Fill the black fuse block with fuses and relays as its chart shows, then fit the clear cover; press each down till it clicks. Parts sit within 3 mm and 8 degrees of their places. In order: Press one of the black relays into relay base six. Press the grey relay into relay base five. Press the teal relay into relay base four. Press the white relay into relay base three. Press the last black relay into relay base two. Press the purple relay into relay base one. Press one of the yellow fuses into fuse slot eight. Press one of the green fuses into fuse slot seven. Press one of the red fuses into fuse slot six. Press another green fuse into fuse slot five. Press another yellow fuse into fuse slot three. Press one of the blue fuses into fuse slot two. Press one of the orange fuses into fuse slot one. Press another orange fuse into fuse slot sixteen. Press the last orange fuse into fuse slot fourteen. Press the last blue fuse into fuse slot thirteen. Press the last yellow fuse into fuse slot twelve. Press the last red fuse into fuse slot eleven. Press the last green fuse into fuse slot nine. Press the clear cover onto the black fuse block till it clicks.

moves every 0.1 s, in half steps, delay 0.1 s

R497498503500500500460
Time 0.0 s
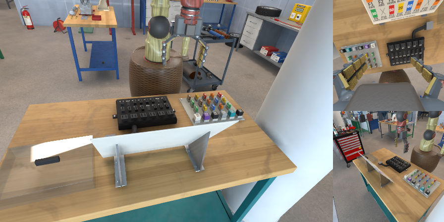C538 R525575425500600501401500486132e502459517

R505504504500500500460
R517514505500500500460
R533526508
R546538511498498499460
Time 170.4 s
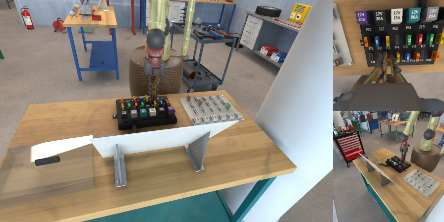C538 R496630452500600500404500474008e496470505

R499524502
R499520502
hold
hold
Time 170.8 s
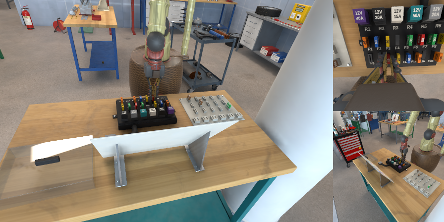C538 R496632452500600500404500474008e496471503

R499506502
R499498502500498500512
R499496502
hold
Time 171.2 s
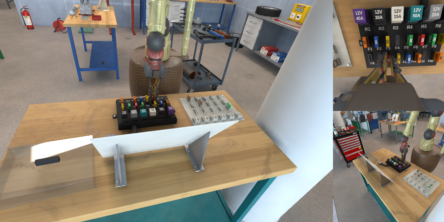C538 R496632452500600501404500473008e496471504

hold
hold
hold
R497494503
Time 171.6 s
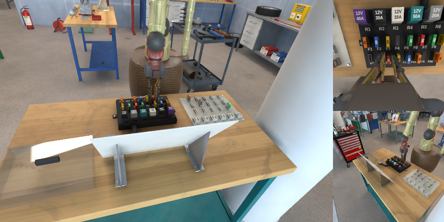C538 R496631452500600500404500473020e496471504

R499480502
R502464501
R520458504
R544460507
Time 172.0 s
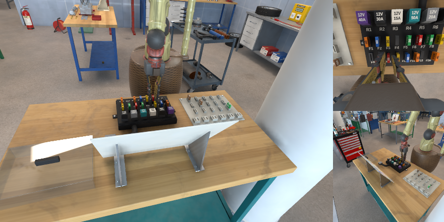C538 R497627452500600500404500473020e497468510

R577472506
R600488508
R610498508
R611500510
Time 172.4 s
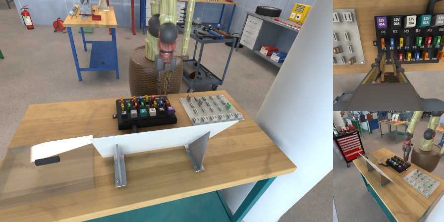C538 R514622454499600500404499473020e503467512

R611500510
R610500511
R610500511
R610502511
